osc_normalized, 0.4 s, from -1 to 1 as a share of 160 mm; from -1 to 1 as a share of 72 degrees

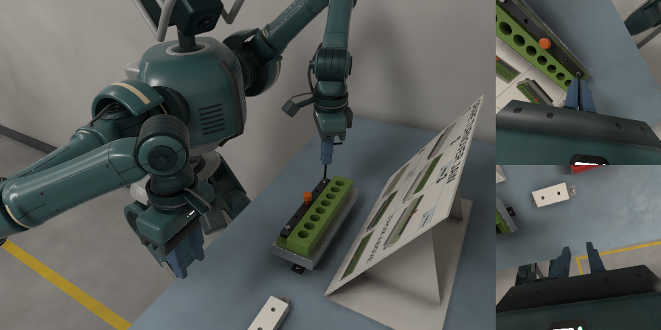R 311 -364 154, 0 0 -100, 1 -100 0, 30. L 369 25 143, -1 1 -100, -56 83 2, 5. Base. Camera 629 -627 586, -49 68 -55, 83 55 -6

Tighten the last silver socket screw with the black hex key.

[0.000, 0.000, 0.000, 0.000, 0.000, 0.000, 0.45, -0.001, -0.001, -0.013, -0.003, 0.011, -0.568, 1.00, 0.000, 0.000, 0.000]
